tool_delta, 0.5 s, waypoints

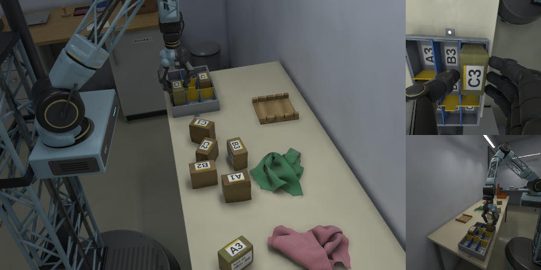R -190 888 1504, -3 100 0, -99 -3 -16, 48, tips 0 -37 176, 30 34 178, 0 34 178, -30 34 178. Camera 1019, -5 61 79, 100 9 0

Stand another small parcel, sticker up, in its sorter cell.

R500499532500500500485t500505499i500497499m500498499r500497499
